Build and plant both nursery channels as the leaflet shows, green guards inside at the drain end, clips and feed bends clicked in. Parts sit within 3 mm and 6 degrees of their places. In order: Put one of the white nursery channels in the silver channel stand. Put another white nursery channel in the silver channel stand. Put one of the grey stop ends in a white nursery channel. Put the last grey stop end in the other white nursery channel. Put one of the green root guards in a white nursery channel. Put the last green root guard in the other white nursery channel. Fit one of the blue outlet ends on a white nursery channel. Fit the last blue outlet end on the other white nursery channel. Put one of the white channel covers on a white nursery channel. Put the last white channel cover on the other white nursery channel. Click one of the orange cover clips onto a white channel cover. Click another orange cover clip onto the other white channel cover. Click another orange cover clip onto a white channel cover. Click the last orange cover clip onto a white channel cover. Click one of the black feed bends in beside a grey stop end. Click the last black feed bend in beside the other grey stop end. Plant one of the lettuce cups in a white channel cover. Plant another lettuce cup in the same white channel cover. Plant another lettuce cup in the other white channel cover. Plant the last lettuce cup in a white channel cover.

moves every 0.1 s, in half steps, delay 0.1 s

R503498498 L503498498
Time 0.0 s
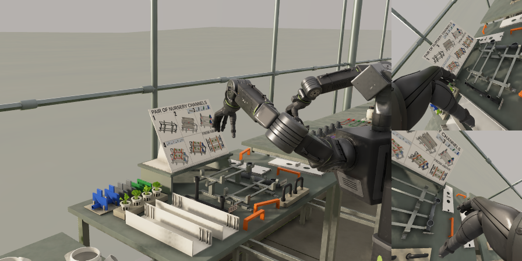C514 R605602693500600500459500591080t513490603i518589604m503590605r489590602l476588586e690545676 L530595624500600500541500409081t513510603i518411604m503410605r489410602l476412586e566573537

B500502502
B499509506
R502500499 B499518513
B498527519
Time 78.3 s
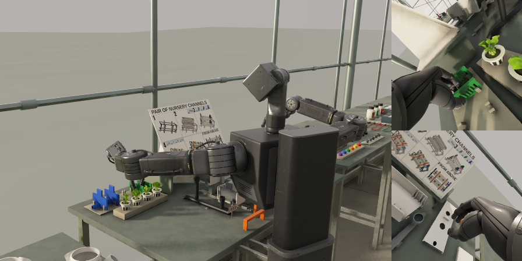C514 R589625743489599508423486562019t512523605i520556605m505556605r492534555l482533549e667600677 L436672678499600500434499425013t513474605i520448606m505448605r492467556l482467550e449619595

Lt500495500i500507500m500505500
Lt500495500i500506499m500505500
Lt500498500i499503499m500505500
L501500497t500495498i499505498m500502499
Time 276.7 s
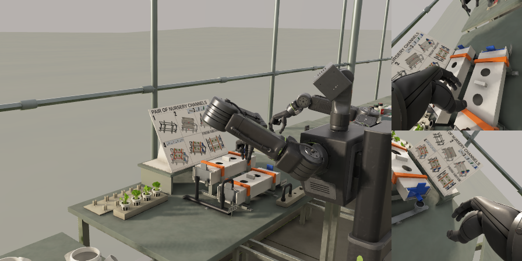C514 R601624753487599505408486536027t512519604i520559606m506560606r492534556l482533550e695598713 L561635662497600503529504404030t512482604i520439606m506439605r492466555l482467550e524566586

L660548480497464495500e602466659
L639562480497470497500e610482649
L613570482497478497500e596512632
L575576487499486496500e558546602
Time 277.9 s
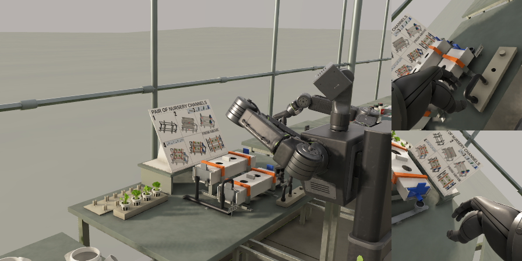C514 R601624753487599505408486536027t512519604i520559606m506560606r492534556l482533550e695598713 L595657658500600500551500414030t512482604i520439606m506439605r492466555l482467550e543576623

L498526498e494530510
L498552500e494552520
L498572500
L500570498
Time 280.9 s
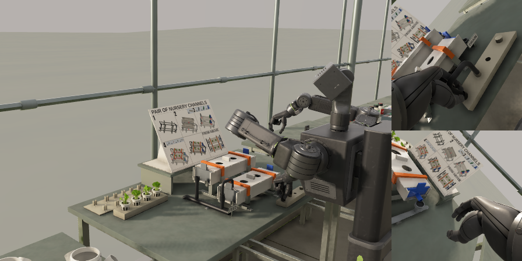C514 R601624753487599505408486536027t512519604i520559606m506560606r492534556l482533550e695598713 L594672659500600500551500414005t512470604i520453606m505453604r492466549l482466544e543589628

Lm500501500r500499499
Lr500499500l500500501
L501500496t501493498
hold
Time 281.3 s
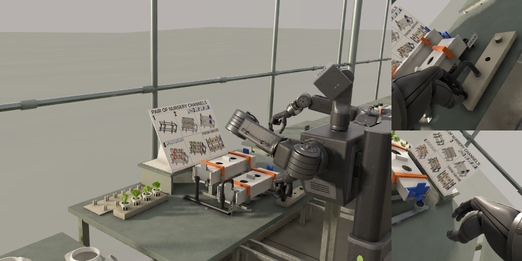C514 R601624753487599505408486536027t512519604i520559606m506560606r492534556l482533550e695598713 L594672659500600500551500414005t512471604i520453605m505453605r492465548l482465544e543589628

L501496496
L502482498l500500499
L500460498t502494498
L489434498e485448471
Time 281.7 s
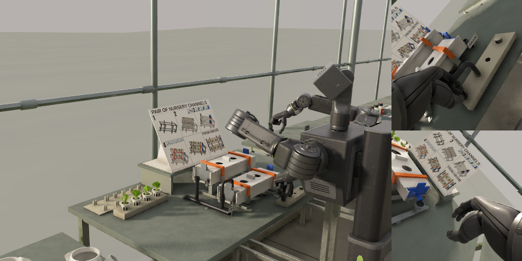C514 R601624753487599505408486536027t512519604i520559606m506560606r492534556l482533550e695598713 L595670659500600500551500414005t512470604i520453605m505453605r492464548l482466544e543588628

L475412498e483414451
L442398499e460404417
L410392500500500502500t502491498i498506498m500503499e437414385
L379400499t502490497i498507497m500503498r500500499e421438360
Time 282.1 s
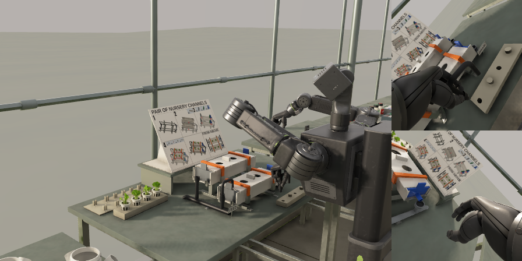C514 R601624753487599505408486536027t512519604i520559606m506560606r492534556l482533550e695598713 L589656659500600500551500414005t512470604i520453605m505453605r492464548l481466543e539577621

L360414499498500502500t502488496i498508497m500504498e423460351
L350430499t502490497m500503499l500499500e434480353
L346442500498500502500t502491497i499507498m500502499r499499499e446494361
L344448501501500504500e456506373
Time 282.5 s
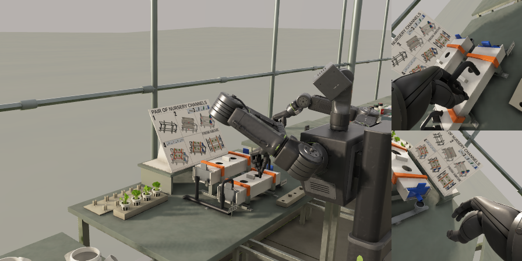C514 R601624753487599505408486536027t512519604i520559606m506560606r492534556l482533550e695598713 L565642660499600499551500414004t512470604i520453605m505453604r492464547l481465543e526568596

L342454499501498504500t502492498i499506498e466512387
L340456500501498504500t502493498m500502499e474518403
L338460500499498504500t502494498i499505498m500501499e479522419
L340468500t502495499r500500501e486524440
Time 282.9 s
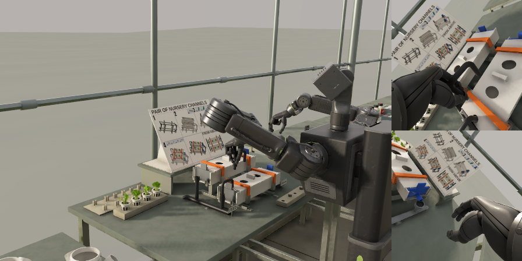C514 R601624753487599505408486536027t512519604i520559606m506560606r492534556l482533550e695598713 L539634660498600500551501414005t512470604i520453606m505453604r491464547l481465543e519569576

L344478501499500504500m500501500r500501501l501501501e488526456
L356496500501500504500t501494498i498505498e488528474
L377516499t502493498
L411536498t501494498
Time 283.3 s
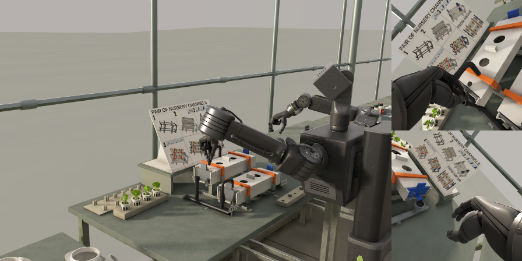C514 R601624753487599505408486536027t512519604i520559606m506560606r492534556l482533550e695598713 L513631661497600499551501414005t512471604i520453605m505453604r491465548l482466544e517574567

L444550498
L475548498
L491536498t502495499
L500520498t502496499i499504499r500500501
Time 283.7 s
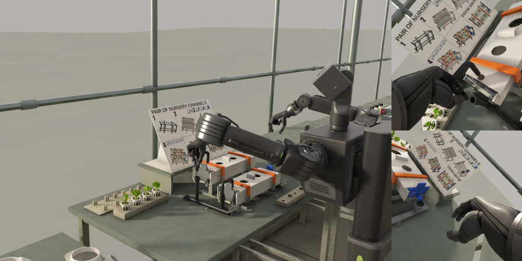C514 R601624753487599505408486536027t512519604i520559606m506560606r492534556l482533550e695598713 L503639661496600499552501414005t512471604i520453605m505453605r491465548l482466544e515580567

L502508498500500502500l500500501
Lm500500499
Lt501496499r500500501
Lm500499500
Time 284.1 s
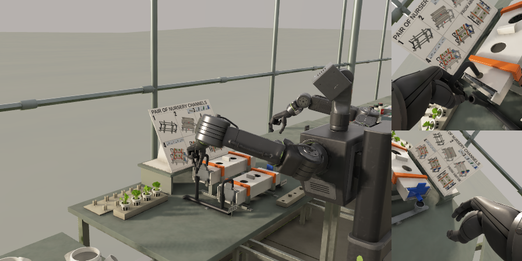C514 R601624753487599505408486536027t512519604i520559606m506560606r492534556l482533550e695598713 L503640661495600499551502414006t513471604i520453606m505453604r491465549l482466545e514580567

hold
L500500498503500495500t501494498i499505498m500501500
L498502498508502488500
L497506497509502486500
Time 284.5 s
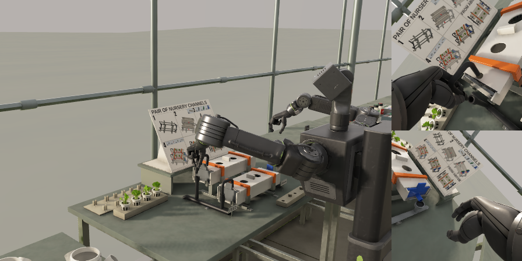C514 R601624753487599505408486536027t512519604i520559606m506560606r492534556l482533550e695598713 L503640661496600500551502414006t512471604i520453606m505452604r491465550l482466545e514580567

L499508496508502490500r500500499
L499512496t501493498i499506498m500502499l501500499
L502514498t501492498r500499498
L502516498l500499499
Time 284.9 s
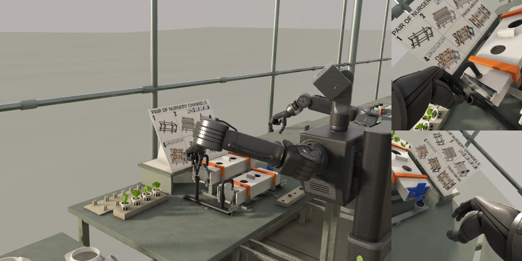C514 R601624753487599505408486536027t512519604i520559606m506560606r492534556l482533550e695598713 L503642661502600504551502414005t512471604i520453605m505453604r491465549l482466544e514583565

L502514500l500499499
L502512500t502493498r500500499
L502510500t502494499
L502508498m500501500
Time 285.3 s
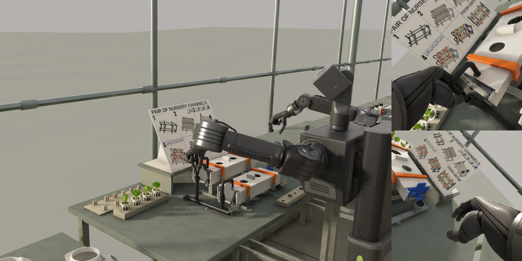C514 R601624753487599505408486536027t512519604i520559606m506560606r492534556l482533550e695598713 L503645661502600504551502414005t512470604i520453606m505453604r491464547l482465543e513584565

Lt501495499i499505498e501496504
Lr500500501l500501501
Lt501496499
L500502498i499504499r500501501
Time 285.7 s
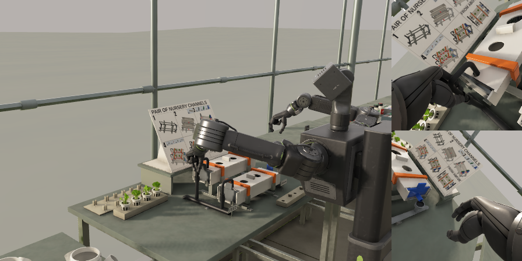C514 R601624753487599505408486536027t512519604i520559606m506560606r492534556l482533550e695598713 L503645661502600504551503414005t512471605i520453605m505453604r491464548l482465544e513584565

Lt501497499m500499500r500501501l501500501
Li500503499r500501502l501500502
L502494498t501498499l501501502
L502488498t501497499r500500502
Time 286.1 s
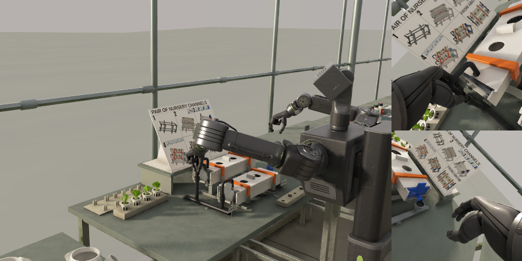C514 R601624753487599505408486536027t512519604i520559606m506560606r492534556l482533550e695598713 L503645661502600504551503414006t512471604i520453606m505452604r492465550l482466545e513584566

L499486496510498506500t501495499i499504499m500502500r500500501
L499490494516496509500t502493498i498505498r500500499l500499499
L500494492516496509500t502493498m500502499r500500498
Lt502494498l500499498
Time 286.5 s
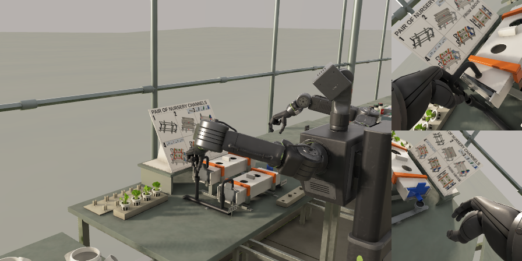C514 R601624753487599505408486536027t512519604i520559606m506560606r492534556l482533550e695598713 L503643661499600509552509415005t512471604i520453606m505453605r492465550l482466546e514584564

L502502498t501495499m500501500r500499499
L502508500
L502510500t501494498
L502510500m500501499
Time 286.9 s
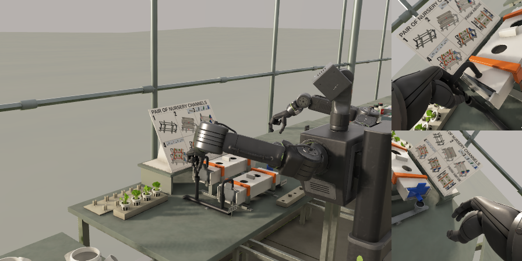C514 R601624753487599505408486536027t512519604i520559606m506560606r492534556l482533550e695598713 L503644661498599512552511415005t512471604i520453605m505453605r492464549l482465544e513585562

Lt502495499
Lt502493498
Lt502489497i499506498m500502500r500500499
Lt502487495i499507497m500503499
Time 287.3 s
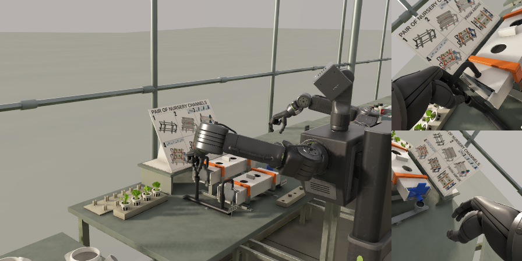C514 R601624752487599505408486536027t512519604i520559606m506560606r492534556l482533550e695598713 L503644661497599512552512415005t512471604i520453605m505453604r492464549l482465544e513585562

Lt502487496l500500499
Lt502489496r500499499
L500502498t502488496m500504499
L499494496
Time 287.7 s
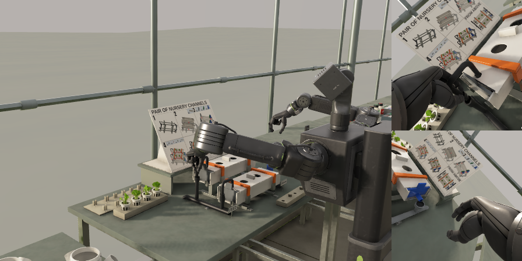C514 R601624753487599505408486536027t512519604i520559606m506560606r492534556l482533550e695598713 L503644661497599512552512415004t512470604i520454605m505453604r492464548l482465543e513585562

L499484496
L499476496
L502468498t502493498i499506498m500502499
L503468497
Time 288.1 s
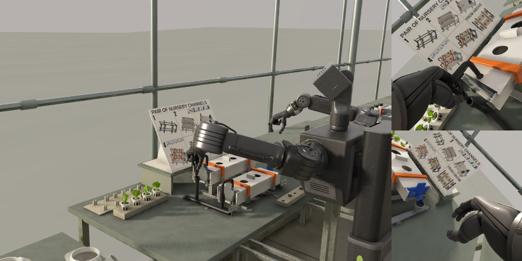C514 R601624753487599505408486536027t512519604i520559606m506560606r492534556l482533550e695598713 L502642661498599512552511415004t512470604i520453605m505453604r492464547l482465543e513585562

L502474498i498505498
L502484498t501493498m500501499e502490502
L500492498t501494498e502492502
Lm500501500r500501500e500496502
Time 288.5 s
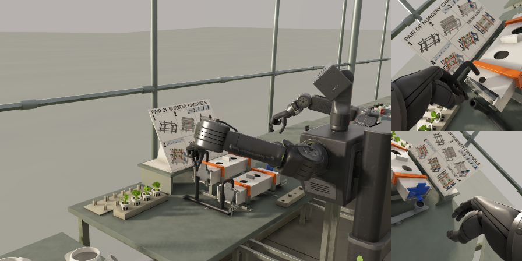C514 R601624753487599505408486536027t512519604i520559606m506560606r492534556l482533550e695598713 L503638661498599512552512415005t512470604i520453605m505453604r492464547l482465543e514583561

Lt502492498i499506498m500502500
Lt502491497i499507498m500503499
Lr500499499
L502506498493500497500t501492498
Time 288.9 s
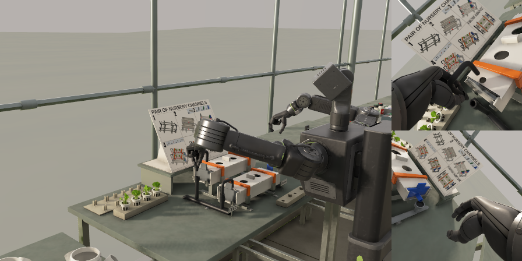C514 R601624753487599505408486536027t512519604i520559606m506560606r492534556l482533550e695598713 L503638661498599512552511415005t512470604i520453605m505453604r492464548l482465543e514582561

L502514498485500495500t501493498i499506498m500502499
Li499505498
L502508498491500498500t501494499m500501500r500501501
Lt501495499i499504499l500500501
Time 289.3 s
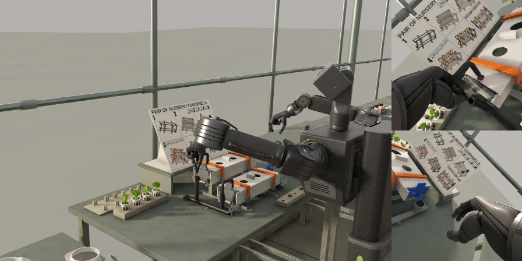C514 R601624753487599505408486536027t512519604i520559606m506560606r492534556l482533550e695598713 L503640661500600505552505415005t512471604i520454605m505453604r492464547l482465543e514582564

hold
Lt501496499i499503499m500500499r500500502l501500501
L502498498r500501502l501501502
L502500498500498500500t501497499i499502499m500499500
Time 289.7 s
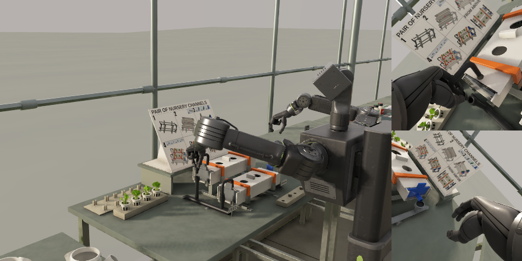C514 R601624753487599505408486536027t512519604i520559606m506560606r492534556l482533550e695598713 L503640661500600505552504415006t512471605i520453606m505452604r492464549l482466544e514582564

L502502498498492500500t501498499r500501502l500501502
L500506498t501496499i499503499m500501500
L500508500498494500500i499504499
L500512498t502493498i499505498m500502499r499500499l500499499
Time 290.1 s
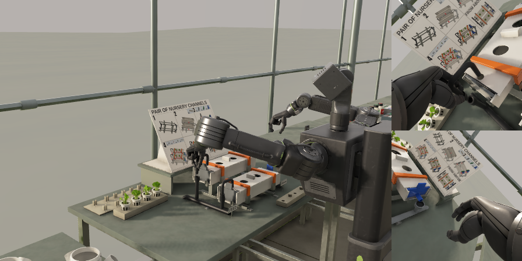C514 R601624753487599505408486536027t512519604i520559606m506560606r492534556l482533550e695598713 L503641661499600504555504417006t512471604i520453606m505452604r492466551l482467546e514581565

L502514498r499499498
L502514498t501495499
L502514498m500501500
L502512498t501494498e500500508
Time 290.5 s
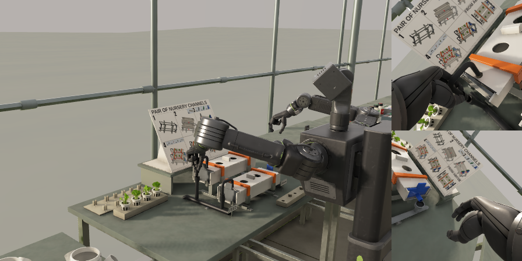C514 R601624753487599505408486536027t512519604i520559606m506560606r492534556l482533550e695598713 L503643661499600503556503417005t512471604i520453605m505452604r491465549l482466545e514582566

L502512500l501500499
L502508500i499504499
Lt502495499
Lm500502499
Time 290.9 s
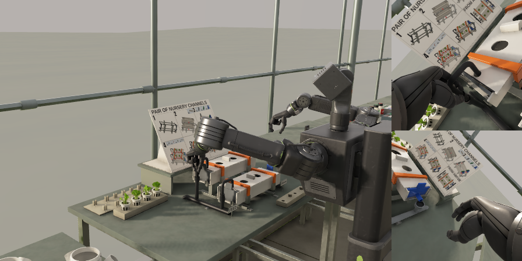C514 R601624753487599505408486536027t512519604i520559606m506560606r492534556l482533550e695598713 L503645661499600503556503417005t512470604i520453606m505452604r491465549l482466544e514582566

Lt502493498i499506498r500500499
hold
Lm500502499r500499499l500499499
Lt501494498i499505498
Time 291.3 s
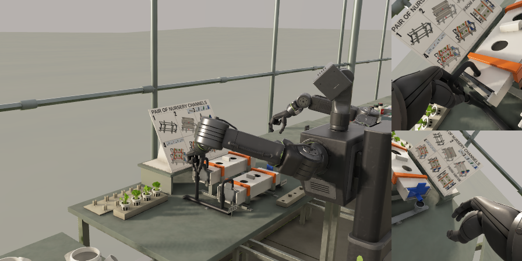C514 R601624753487599505408486536027t512519604i520559606m506560606r492534556l482533550e695598713 L503645661499600503556503417005t513470604i520453606m505452604r491465548l482465544e514582567

L501504496506500501500
L501508494513502503500
L501514494515502501500t501492498
L499518494t502490497i498506498m500503499
L497522495507500496500t502489497r500500499
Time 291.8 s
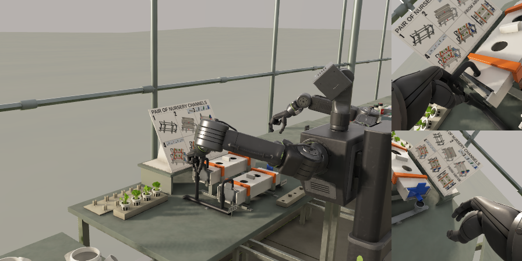C514 R601624753487599505408486536027t512519604i520559606m506560606r492534556l482533550e695598713 L503646661498600509555508417005t512471604i521454605m505453604r491464548l482465543e513584564

L497522497m500504499
L497526497503500497500i498507497
L498528498t502490497m500503499
L498528498t501490497i499505498l500500499
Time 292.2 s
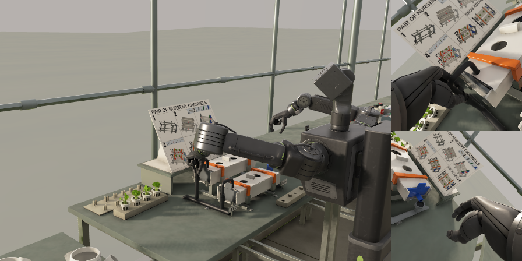C514 R601624752487599505408486536027t512519604i520559606m506560606r492534556l482533550e695598713 L503647660499599512555511417004t512470604i520454605m505453604r491464547l482465543e513586563

hold
Lt501488496i499507498m499504499
Lt502487496m499505499
Lt502487495i498508497
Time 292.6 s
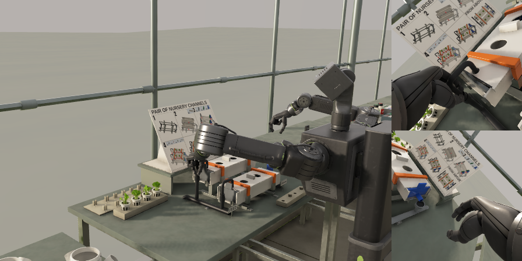C514 R601624752487599505408486536027t512519604i520559606m506560606r492534556l482533550e695598713 L503648660500599512555511417004t512469604i521454605m505452604r491464547l481465542e513587563

Li498507497
Lt502488496i498506497
hold
L498516498t502486495i498507497m500506498
L498510498t502485495
L498504498i498508497
L498498498
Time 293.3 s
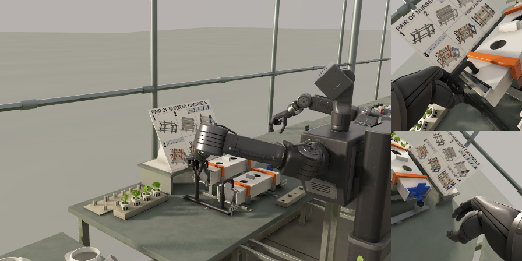C514 R601624753487599505408486536027t512519604i520559606m506560606r492534556l482533550e695598713 L503648660500599512555510417003t512469603i520454605m505453604r491464547l481465542e513587563

L498494498
L498490498
Lt502487495i498506497m500504498
L500490498t502489496i499505498m500503499
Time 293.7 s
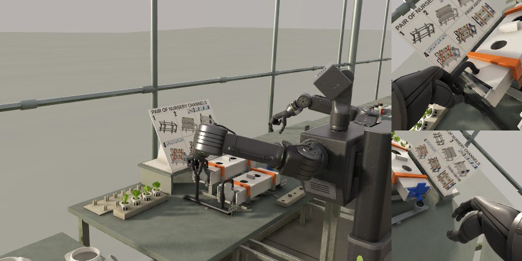C514 R601624753487599505408486536027t512519604i520559606m506560606r492534556l482533550e695598713 L503648661500599512555510417003t512470604i520454605m505453604r491464547l481465542e513586563

Lt501490497i499504498m500502499
Lt501491497
L500492498t501492498i499504499
hold
hold
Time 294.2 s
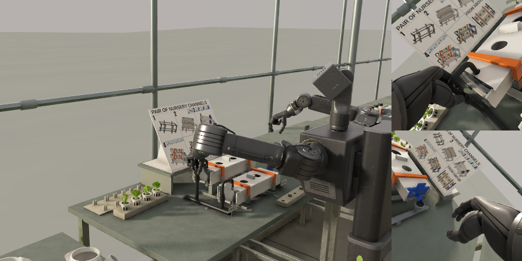C514 R601624753487599505408486536027t512519604i520559606m506560606r492534556l482533550e695598713 L503647661500599512555510417005t512471604i520454605m505453604r491464547l481465542e513586562

Lt501493498i499503499m501501500l500500501
Lt500496499i499502499r500500501
Lt500498500i500501500m500501500r500500501
L502498498t500501500i500499500m499500500r500500499l500500499
Li500499500m499499500r500500499
Lt500501499i500498499m500498499
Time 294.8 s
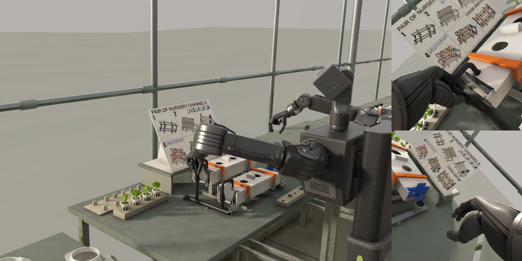C514 R601624753487599505408486536027t512519604i520559606m506560606r492534556l482533550e695598713 L503647661500599512555510417007t512472605i520452606m505452605r491464547l481465543e513586562

Lt500502500i500498500m500497500
Lt500505500i500493500m500494500r500500501l501500501
Lt500509500i500489500m500490500r500501503l501501503
Ll501502505
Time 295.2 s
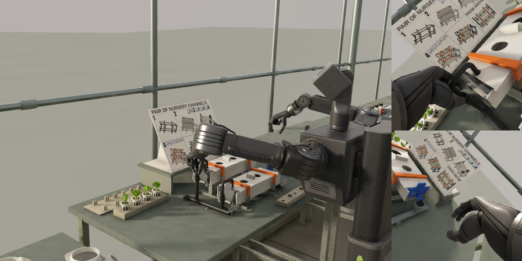C514 R601624753487599505408486536027t512519604i520559606m506560606r492534556l482533550e695598713 L503647661500599512555510417016t512476605i520448605m505447605r492464547l481465543e513586562

Lr500501505l500501503
Lm501498501l501502503
L502486498t501500500r500500503l501501502
L502460498l501501502e506478501
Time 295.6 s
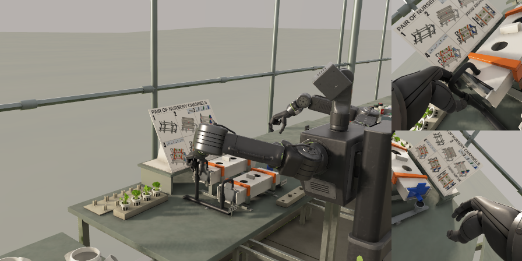C514 R601624753487599505408486536027t512519604i520559606m506560606r492534556l482533550e695598713 L503647661500599512555510417029t512482604i520440605m505440605r492466553l482467547e513586562

L502430498r500500502e511464495
L502412498l500500501
L502408498
L500416498
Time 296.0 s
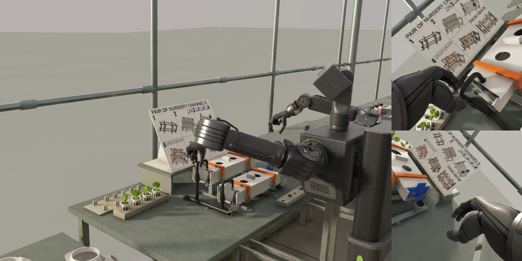C514 R601624753487599505408486536027t512519604i520559606m506560606r492534556l482533550e695598713 L503636661500599512555510417029t513481604i520440605m506440606r492466555l482468549e514582561

L500434498l500499501
L500454498
L502472498r500501501
L502486498
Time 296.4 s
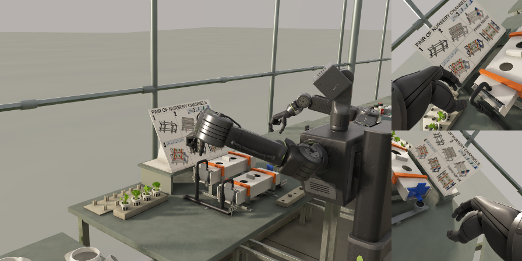C514 R601624753487599505408486536027t512519604i520559606m506560606r492534556l482533550e695598713 L503625661500599512555510417029t513481604i520440605m506440606r492466555l482467550e516577560

hold
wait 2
Lt500501500i499498500
Lt500507501i499491501m500495500r500500503l500501501
Lt500517501i499483501m499485501r499498521l502504510
